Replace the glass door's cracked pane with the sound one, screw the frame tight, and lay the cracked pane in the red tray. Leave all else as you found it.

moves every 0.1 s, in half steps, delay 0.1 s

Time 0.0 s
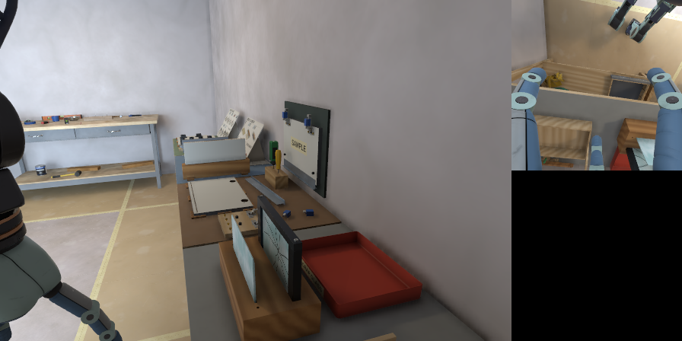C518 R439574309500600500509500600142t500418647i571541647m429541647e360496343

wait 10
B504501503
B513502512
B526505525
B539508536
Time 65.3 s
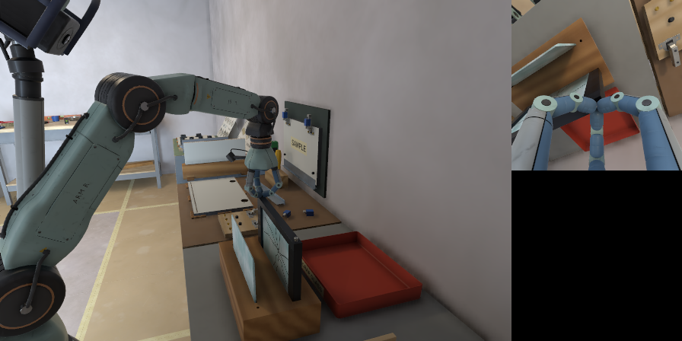C518 R503586454500600500561500579003t500491632i508505632m491505632e441513394

R501502498502386501500
R502502501502386501500
R502502501501390498500
R500502500501388498500
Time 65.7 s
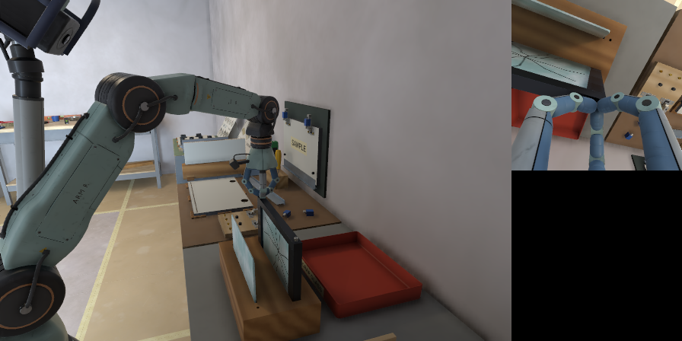C518 R503586454499600501482499598003t500491632i508505632m491505632e441513394

R500502500500386500500
R500502500500390500500
R500502500500388500500
R500502500501388498500
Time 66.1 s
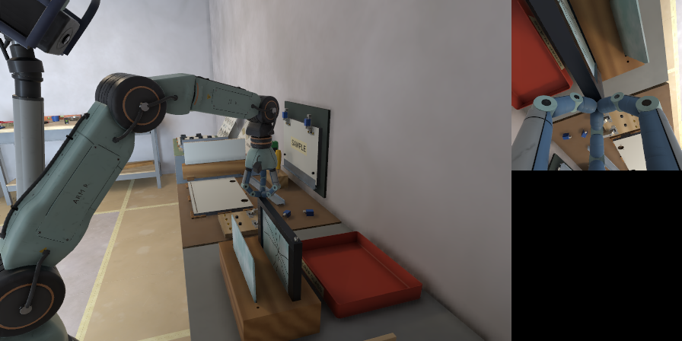C518 R503586454500600500415499553003t500491632i508505632m491505632e441513394

R500502500501390498500t500503498i495497497m505497497
R500502500500388500500t500501499i498499499m502499499
R500502500500394500500t500499500i501501500m499501500
R500502500502432501500t500497500i503502500m497502500
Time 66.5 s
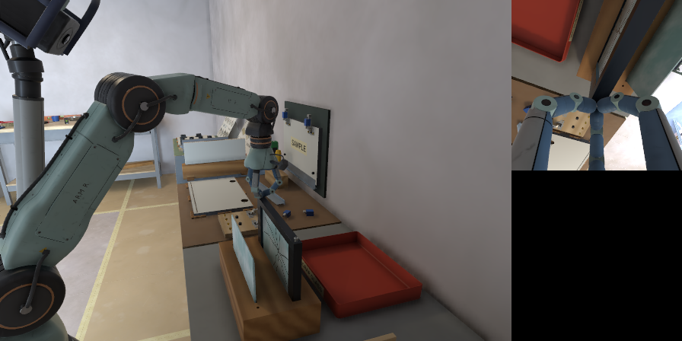C518 R503586454500600500404500473003t500490632i508505632m491505632e441513394

Rt500496500i504502500m497502500
hold
hold
R500500500498546499500
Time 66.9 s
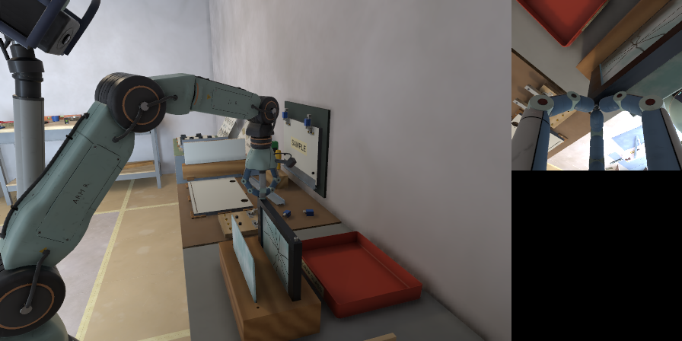C518 R503586454500600501416500446010t500487632i511507632m489507632e441513394

R502500501498592499500
R502500501500610500500
R500500500500612500500
R498500499499612502500
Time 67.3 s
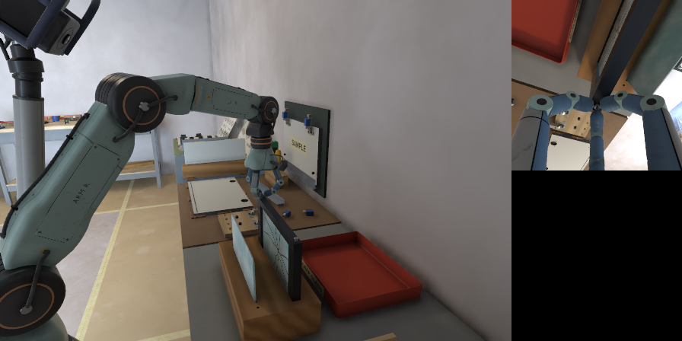C518 R503586454500600501400500497011t500486632i512507632m488507632e441513394

R500500500499612502500
R500500500500612500500
R500500500498612499500
R500500500499612502500
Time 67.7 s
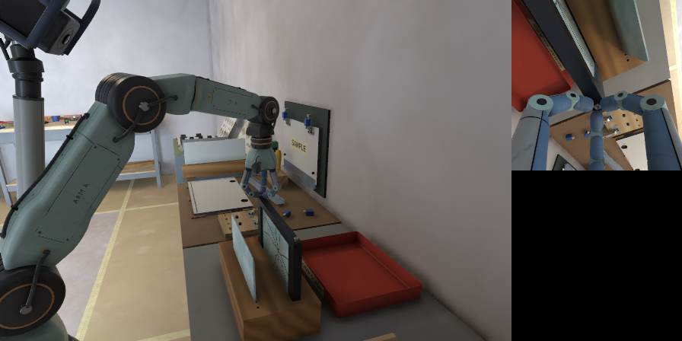C518 R503586454500600501430499572011t500486632i512507632m488507632e441512394

R500500500499612502500
R500500500500612500500
R500500500498614499500
R500500500500612500500
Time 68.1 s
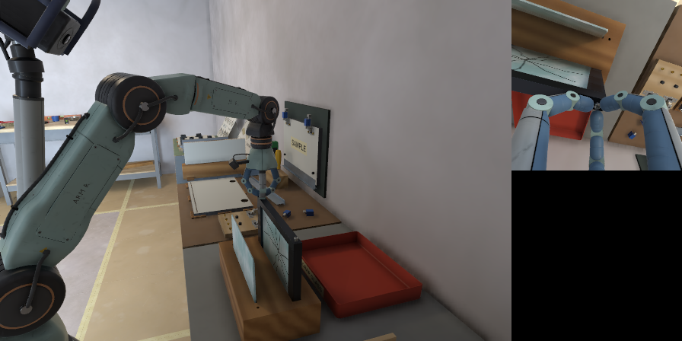C518 R503586454500600501507499600011t500486632i512507632m488507632e441513394

R500500500500610500500
R500500500499612502500
R500500500499612502500
R500500500500610500500
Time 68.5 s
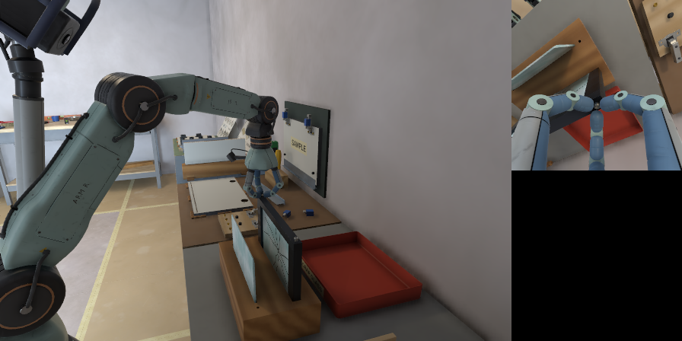C518 R503586454500600500579500561011t500486632i512507632m488507632e441513394

R500500500500612500500
R500500500500612500500
R500500500500610500500
R500500500500610500500
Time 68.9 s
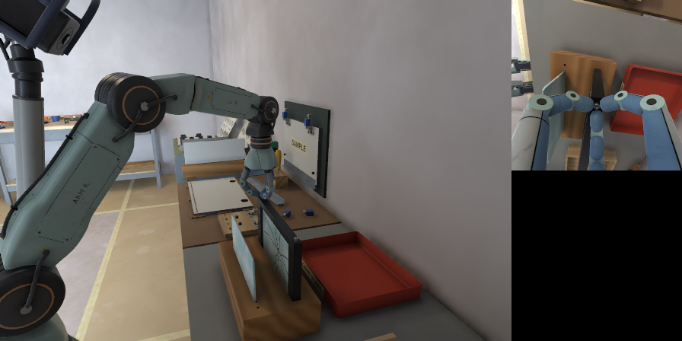C518 R503586454500600501598500482011t500486632i512507632m488507632e441513394

R500500500499612502500
R500500500499610502500
R500500500498612499500
R500500500498612499500
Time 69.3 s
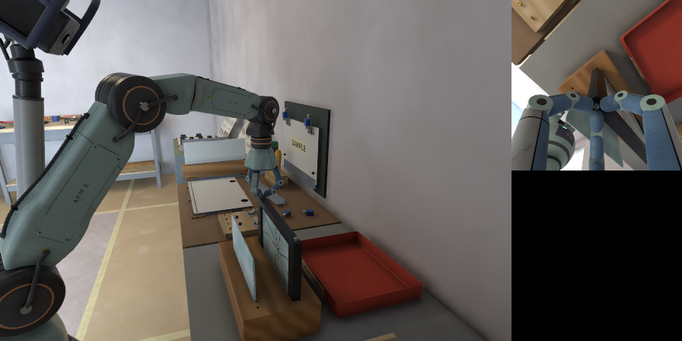C518 R503586454499600501553501415011t500486632i512507632m488507632e441513394

R500500500500610500500t500504500i496498500m504498500
R500500500500610500500
R500500500500604500500t500504500m504498500
R500500500500566500500t500502501i496498500m502499500
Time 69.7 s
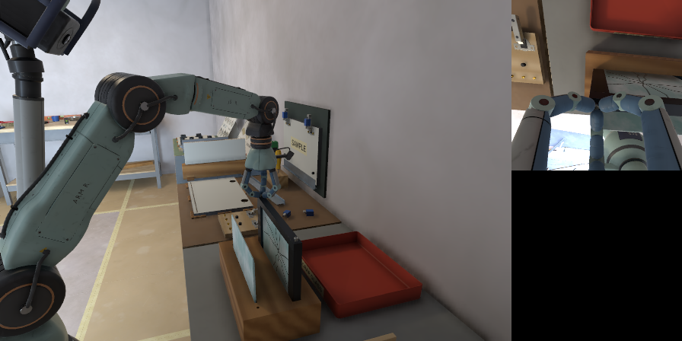C518 R503586454500600501474501403006t500489632i510506632m490506633e441513394

R500500500500522500500t500499500i499500500m501499499
Rt500501498i497498497m503497497
Rt500503497i496498496m504497496
R500502500500500500500t500503498m504497497
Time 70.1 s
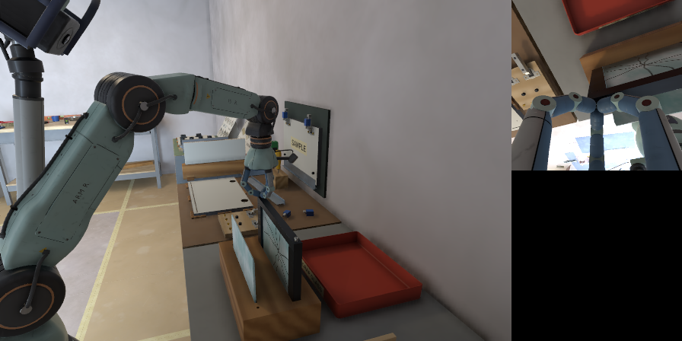C518 R503586454500600501447501415003t500490632i508505632m492505632e441512394

Ri496497497m505497497
R500502500500476500500
R502502501500430500500
R502502501500398500500t500504498i495497496
R500502500500390500500i494497496m506496496
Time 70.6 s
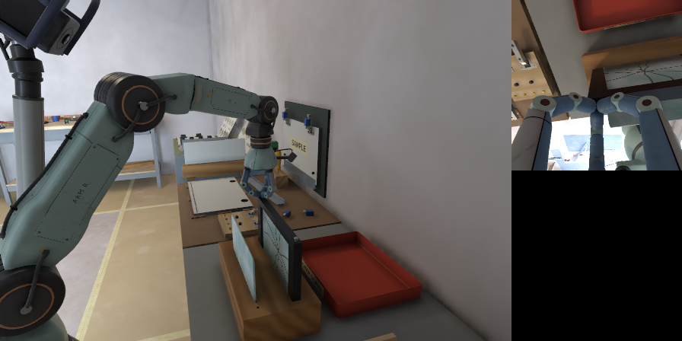C518 R503586454500600501468501405003t500490632i508505632m492505632e441512394

R500502500500388500500t500505497m507496495
R500502500500388500500
R500502500500388500500i494496495
R500502500500388500500
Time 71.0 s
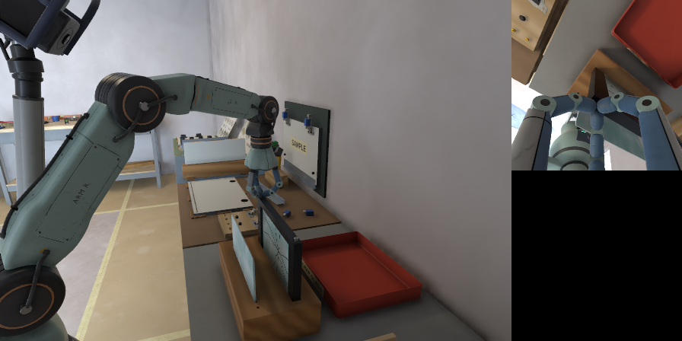C518 R503586454500600500548500412003t500490632i508505632m492505632e441513394

R500502500502388501500
R500502500502388501500
R500502500500388500500
R500502500501390498500
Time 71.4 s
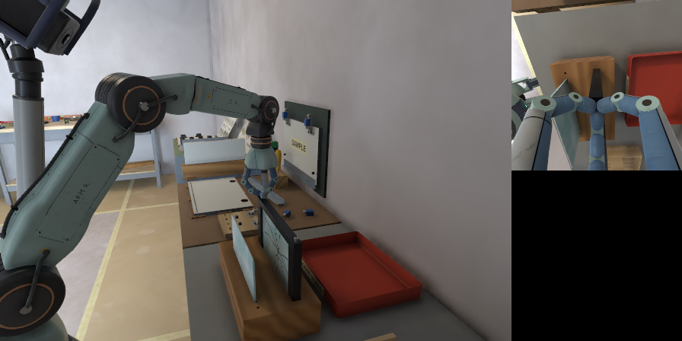C518 R503586454500600501597501477003t500490632i508505632m492505632e441513394

R500502500500390500500
R501502498500388500500
R501502498500388500500
R501502498500390500500
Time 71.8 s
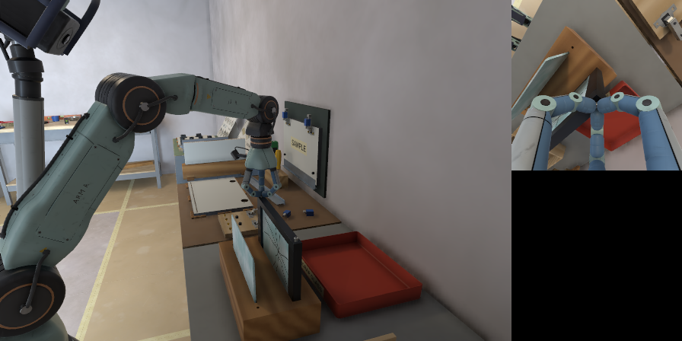C518 R503586454500600500582500557003t500490632i508505632m492505632e441513394

R500502500500390500500
R500502500500388500500
R501502498502388501500
R501502498502388501500
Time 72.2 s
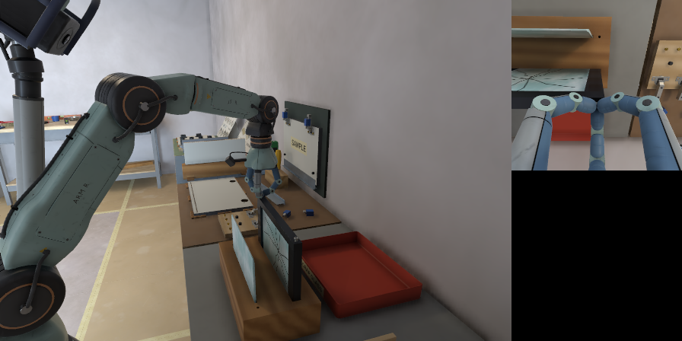C518 R503586454500600500514500599003t500490632i508505632m492506632e441513394

R501502498501386498500
R501502498501388498500
R501502498500390500500
R503502499500390500500
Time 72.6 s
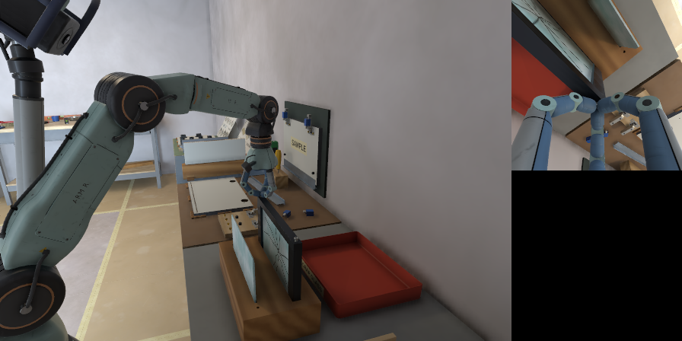C518 R503586454500600501435499576003t500490632i508505632m492506632e441512394

R500502500500388500500
R500502500501388498500
R501502498501388498500t500502499i496498498m503497498
R501502498500388500500t500501500i499500500m501500500
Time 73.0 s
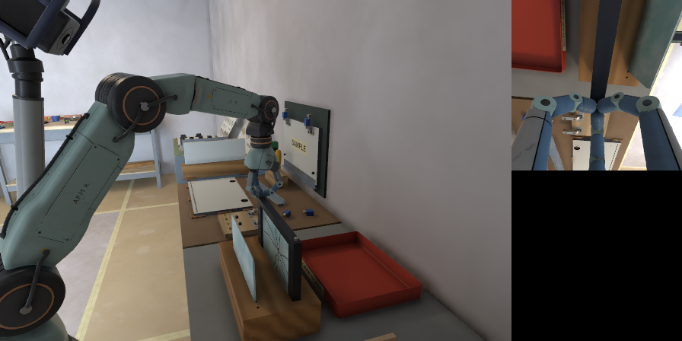C518 R503586454500600501400500503003t500490632i508505632m492506632e441513394

R502502501500414500500t500498500i502501500m498501500
R502502501500458500500t500497500i503502500m497502500
Ri503501500
hold
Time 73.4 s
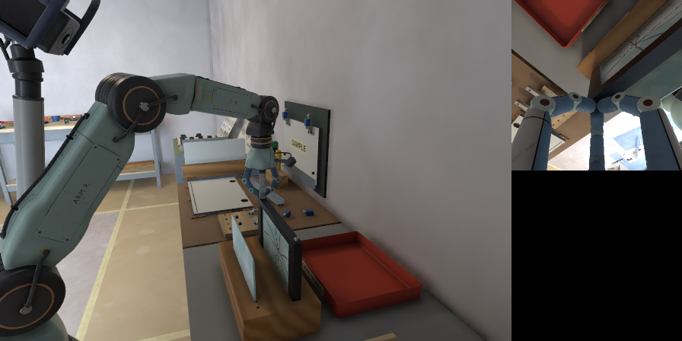C518 R503586454500600500416500446006t500489632i509506632m491506632e441513394

Rt500499500i502500500
R500500500500524500500i501501500m499500500
R500500500500570500500
R500500500500600500500t500499501
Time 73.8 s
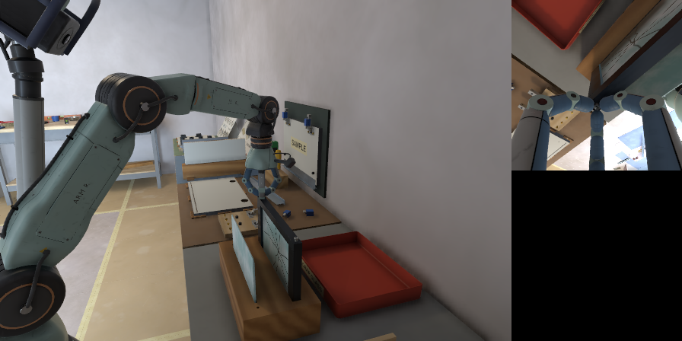C518 R503586454500600500409500458010t500487632i512507632m489507632e441513394

R500500500500612500500i501500501
R500500500500612500500
R500500500499610502500
R500500500499610502500
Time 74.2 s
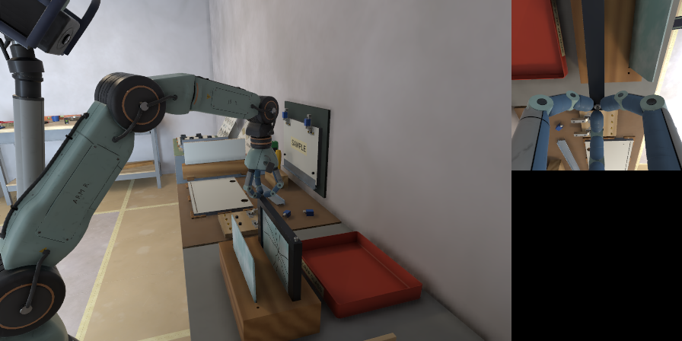C518 R503586454500600501408500538011t500486633i512507633m488507632e441512394

R500500500500610500500
R500500500498612499500
R500500500499612502500
R500500500499612502500
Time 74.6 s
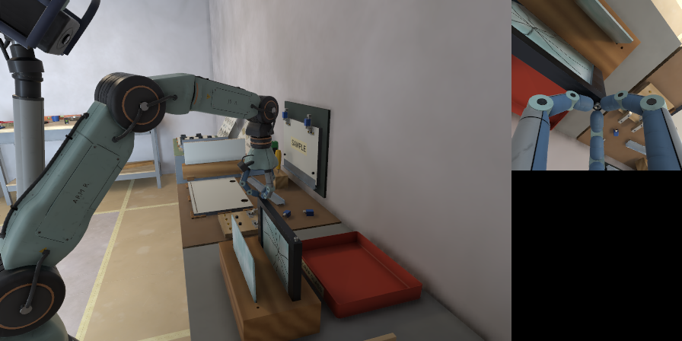C518 R503586454500600500465500594012t500486633i512507633m488507632e441513394

R500500500500612500500
R500500500500610500500
R500500500499612502500
R500500500499614502500
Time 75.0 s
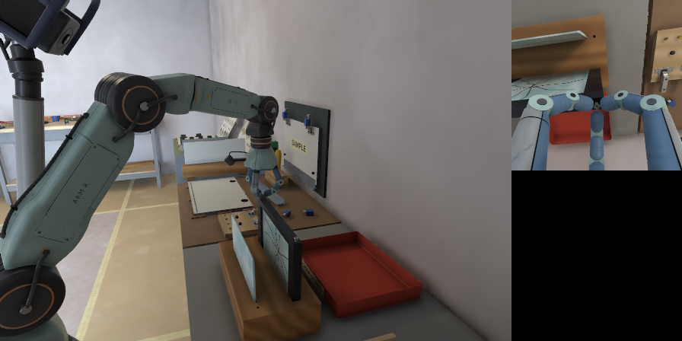C518 R503586454500600501546499589012t500486633i512507633m488507632e441512394

R500500500500612500500
R500500500498612499500
R500500500499612502500
R500500500500612500500
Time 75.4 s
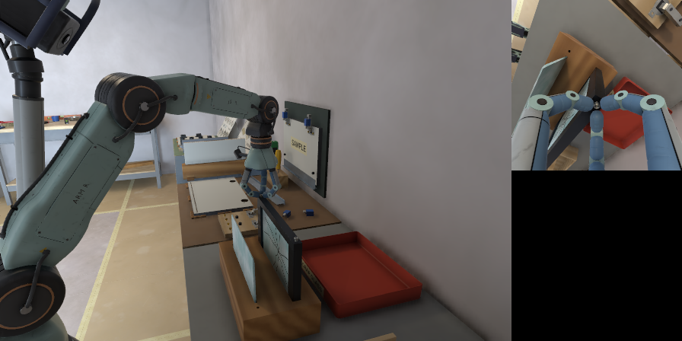C518 R503586454500600500597500524012t500486633i512507633m488507632e441513394

R501500498500610500500
R500500500500612500500
R500500500500612500500
R500500500499610502500
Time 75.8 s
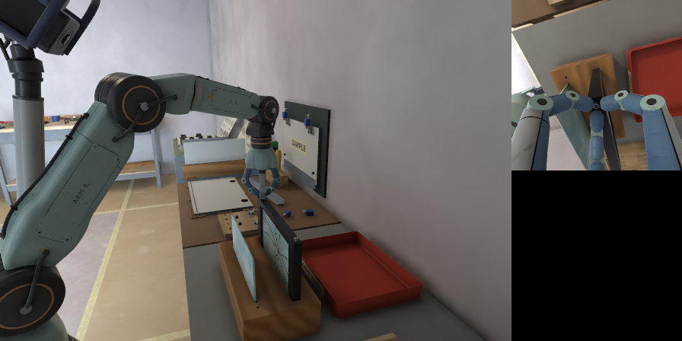C518 R503586454500600501583500444012t500486633i512507633m488507632e441513394

R500500500499610502500
R500500500498612499500
R500500500498610499500
R500500500500610500500t500505500i495497500m504498500
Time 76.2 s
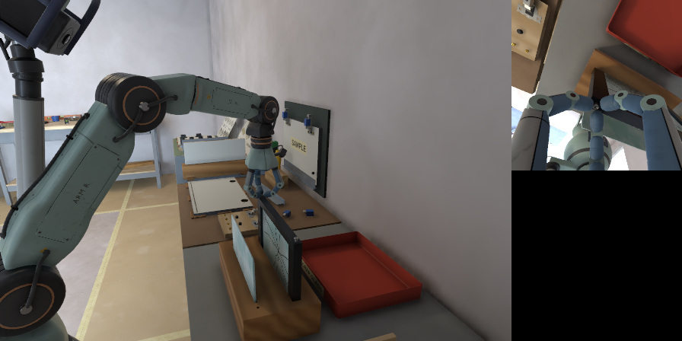C518 R503586454500600500515500401012t500486633i512507633m488507632e441513394

R500500500500612500500
R500500500500588500500t500505500i495497500
R500500500500542500500t500500499i495497500m499500500
Rt500501499i497499498m502498499
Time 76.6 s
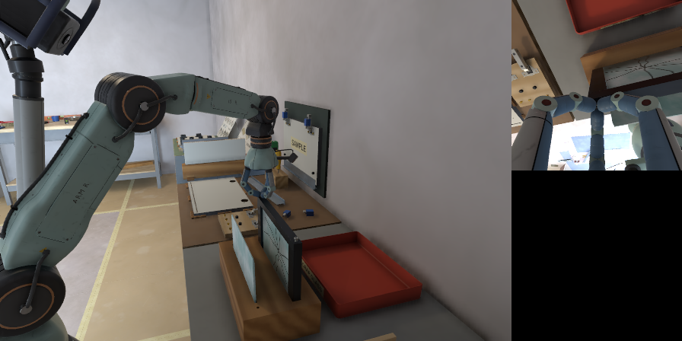C518 R503586454500600501448501415004t500490633i509505634m491506633e441512394

Rt500503497i495498495m505496496
R499502502500500500500
Rt500503498i497498497
Ri496498497
R499502502500476500500t500504498i495498497m506496496
R499502502500430500500i494497496m506495495
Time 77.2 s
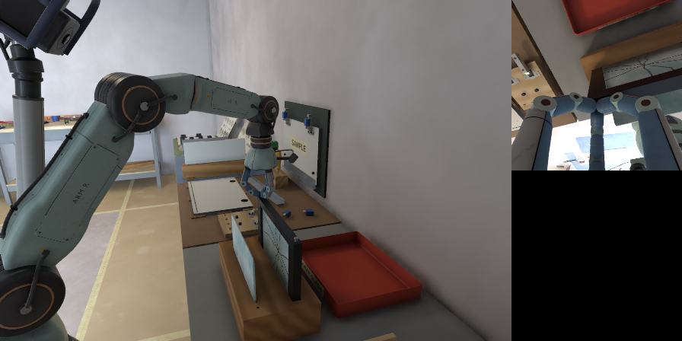C518 R503586454500600501447501415003t500490632i508504632m491506632e441512394

R500502500500400500500t500505498m507495495
R500502500500388500500
R500502500500386500500
R500502500500388500500
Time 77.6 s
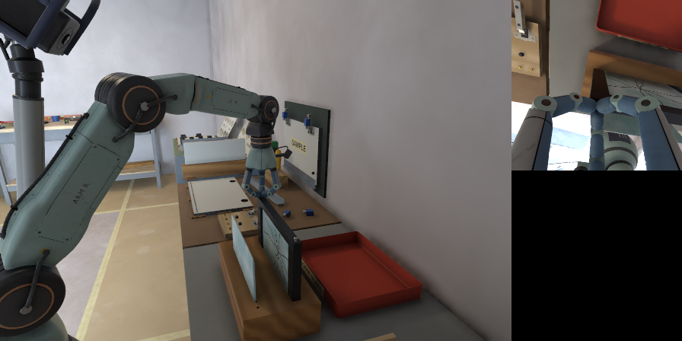C518 R503586454500600501508501400003t500491632i507504632m491506632e441513394

R500502500500386500500
R501502498500388500500
R501502498500388500500
R501502498500386500500
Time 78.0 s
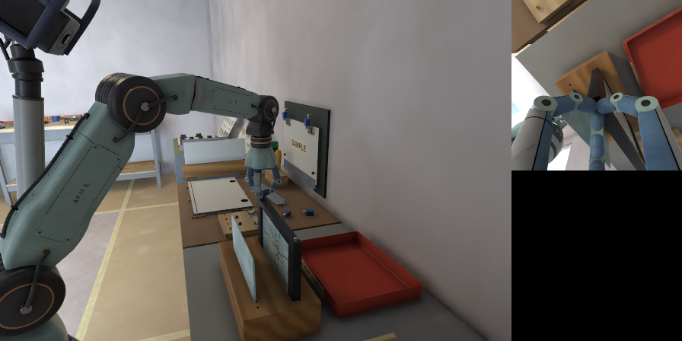C518 R503586455500600500579500439003t500491632i507504632m491506632e441513394

R501502498502386501500
R501502498502388501500
R501502496501386498500
R501502498501388498500m507494494
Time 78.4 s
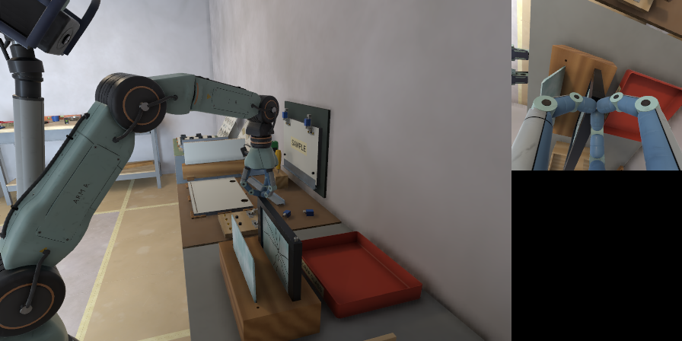C518 R503586455499600501598500518003t500491632i508504632m491506632e441513394

R501502498500386500500
R503502499500388500500
R503502499500386500500
R501502498500390500500
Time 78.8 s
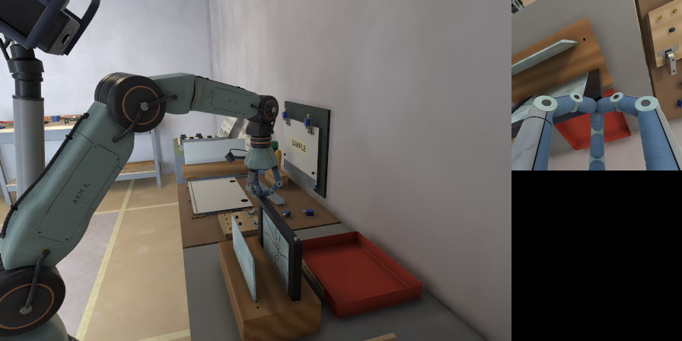C518 R503586455500600501552500585003t500491632i508504632m491506632e441513394

R501502498500388500500
R501502498501388498500
R503502499501388498500
R500502500500388500500
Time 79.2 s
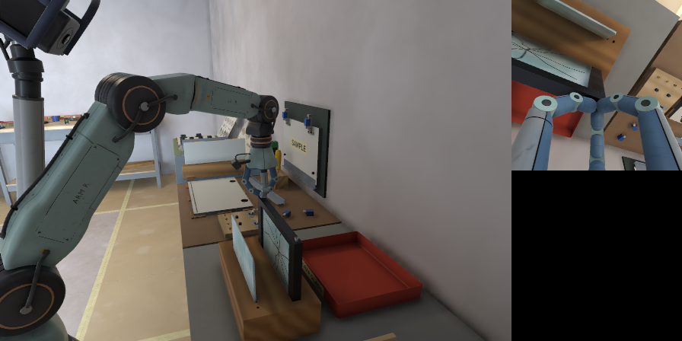C518 R503586454500600501472499596003t500491632i507504632m491506633e441512394

R500502500500388500500
R500502500500388500500
R502502501500388500500
R502502501500388500500
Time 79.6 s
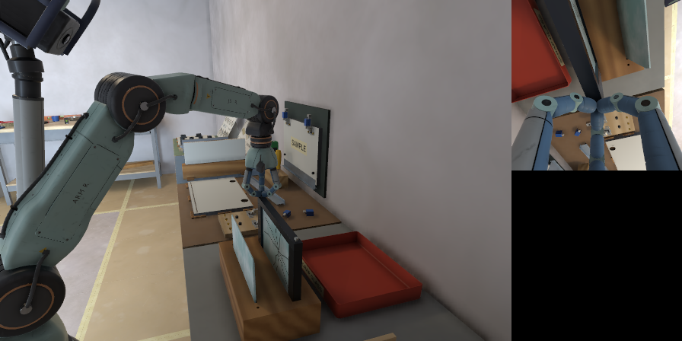C518 R503586454500600500410500544003t500491632i507504632m491506633e441513394

R499502502500388500500t500502499i497498498m504497497
R499502502502388501500t500499500i499500500m501500500
R499502502502412501500t500498500i502501500m498501500
R500502500500458500500t500496500i504502500m496502500
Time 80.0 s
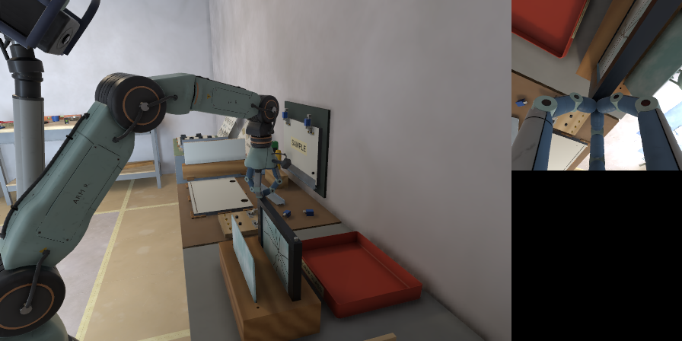C518 R503586454500600500407500462003t500490632i508504633m491506633e441513394

R500502500500488500500
Rm498501500
Rt500499500i502501500
R500500500500526500500t500499500
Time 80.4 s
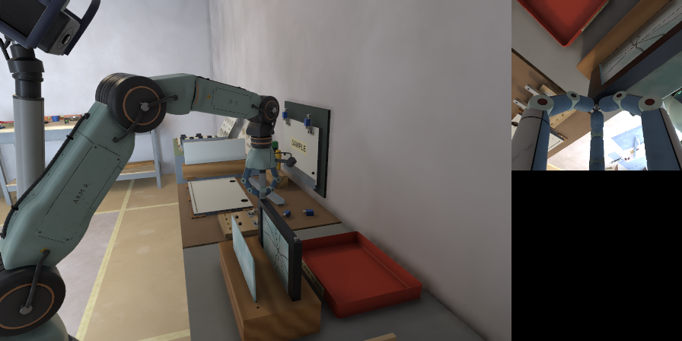C518 R503586454499600500416500445011t500487632i511506633m488508632e441513394

R500500500500570500500
R500500500498600499500
R500500500498610499500
R500500500500612500500
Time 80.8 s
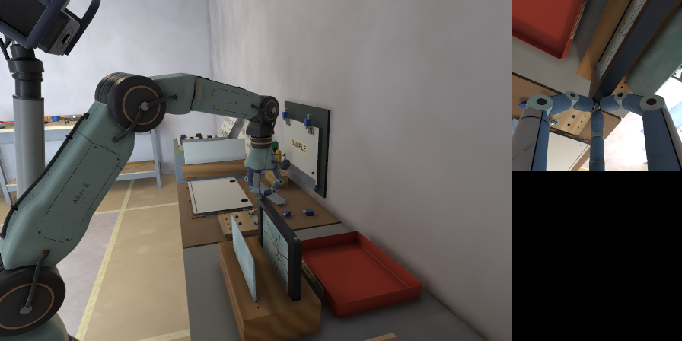C518 R503586454500600500401500486012t500486632i512507633m488508632e441513394

R500500500500612500500
R500500500499612502500
R500500500499614502500
R500500500500612500500
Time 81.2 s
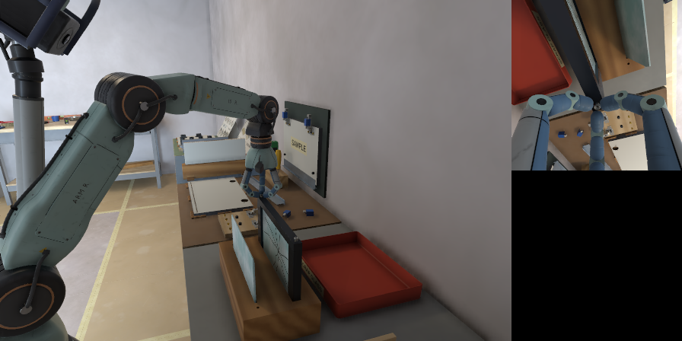C518 R503586454500600501424499564012t500486632i512507633m488508632e441513394

R500500500498610499500
R500500500499610502500
R502500501499610502500
R500500500500614500500
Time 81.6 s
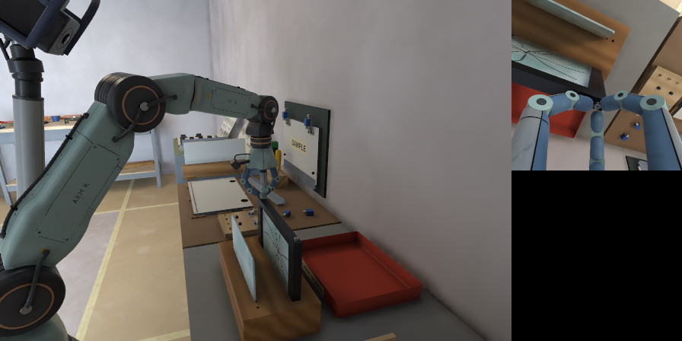C518 R503586454500600501496499600012t500486632i512507633m488508632e441513394

R500500500500614500500
R500500500500612500500
R500500500499612502500
R500500500499610502500
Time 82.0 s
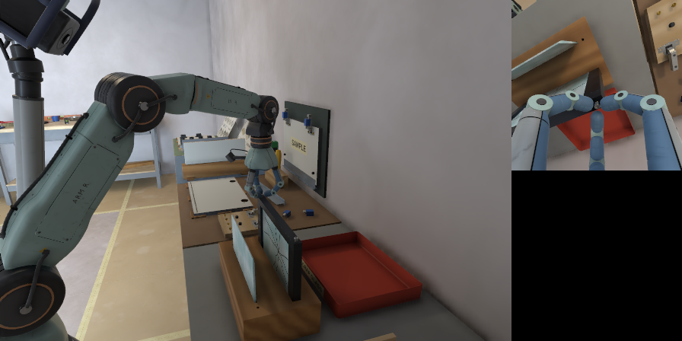C518 R503586454500600501572499569012t500486632i512507633m488508632e441512394

R500500500498612499500
R500500500498612499500
R500500500500612500500
R500500500500610500500
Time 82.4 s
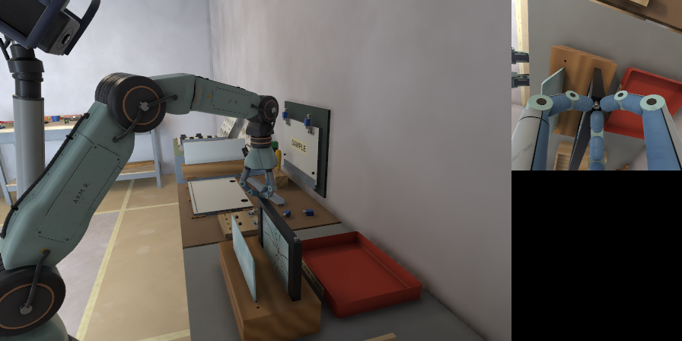C518 R503586454500600500600500493012t500486632i512507633m488508632e441513394

R500500500500612500500
R500500500500610500500
R500500500500612500500
R500500500500612500500
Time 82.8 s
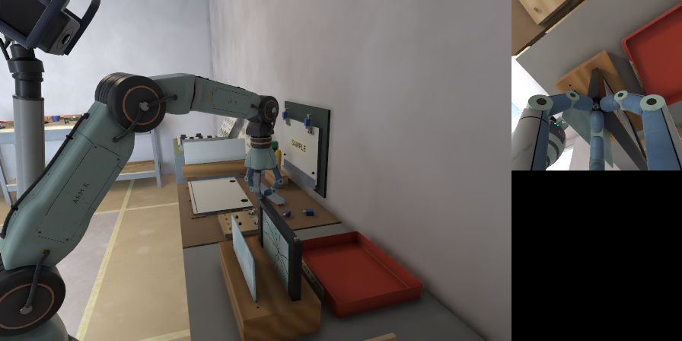C518 R503586454500600500562500422012t500486632i512507633m488508632e441513394

R500500500500610500500
R500500500499612502500t500505500i496498500m504497500
R500500500499612502500
R500500500500586500500t500505500i496498500m504497500
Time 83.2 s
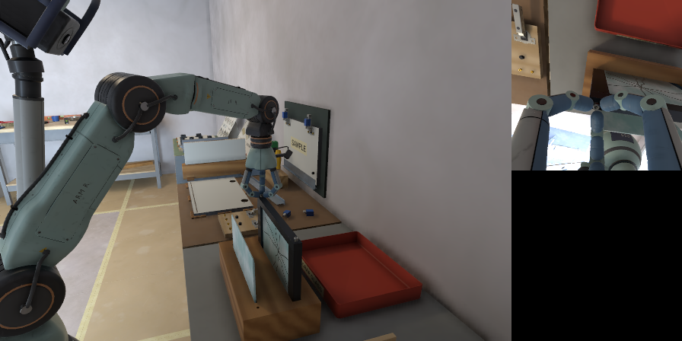C518 R503586454500600501483501401011t500487632i512507633m488507633e441513394

R500500500500542500500t500499500i496497500m504497500
Rt500500499i499500500m501499500
R500502500498502499500t500502498i497499497m503498497
Rt500505498i496498496m504498496
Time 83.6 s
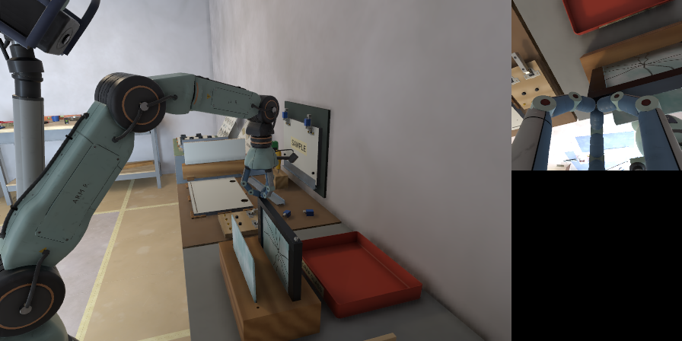C518 R503586454500600501447501415004t500489633i509504633m491505633e441513394

Rt500504498
Rm504497497
hold
R500502500500474500500
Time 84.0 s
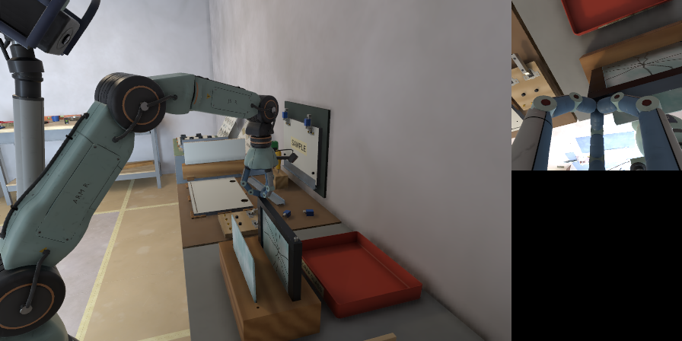C518 R503586454500600500446500416003t500490632i508505632m492505632e441513394

R500502500502430501500
R500502500502400501500
R500502500500388500500t500504498i496496497m506497496
R500502500500386500500
